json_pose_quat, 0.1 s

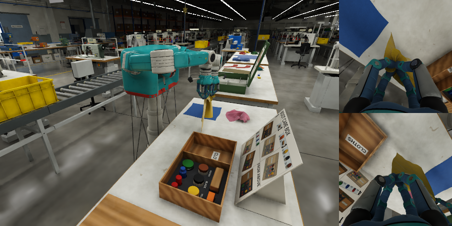R 425 -150 274, 0 1 -100, -2 100 1, 0, tips 0 -5 124, 4 0 121, 0 8 125, -7 0 123. L 423 37 229, 1 1 -100, 100 3 1, 3, tips 0 7 119, 8 0 119, 0 -10 120, -9 0 120. Base. Camera 676 -1057 616, -41 80 -43, 89 46 -1
{"right": {"position": [0.425, -0.150, 0.274], "rotation": [0.002, -0.009, 1.000, 0.005], "gripper": 0.000, "thumb": [0.000, -0.005, 0.124], "index": [0.004, 0.000, 0.121], "middle": [0.000, 0.008, 0.125], "ring": [-0.007, 0.000, 0.123]}, "left": {"position": [0.423, 0.037, 0.229], "rotation": [0.001, -0.698, -0.716, -0.005], "gripper": 0.003, "thumb": [0.000, 0.007, 0.119], "index": [0.008, 0.000, 0.119], "middle": [0.000, -0.010, 0.120], "ring": [-0.009, 0.000, 0.120]}, "base": [0.000, 0.000, 0.000]}

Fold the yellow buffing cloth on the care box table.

{"right": {"thumb": [0.000, 0.019, 0.106], "index": [-0.021, 0.000, 0.100], "middle": [0.000, -0.026, 0.095], "ring": [0.025, 0.000, 0.097]}, "left": {"gripper": 0.000, "thumb": [0.000, -0.006, 0.111], "index": [-0.014, 0.000, 0.103], "middle": [0.000, 0.013, 0.103], "ring": [0.012, 0.000, 0.104]}}
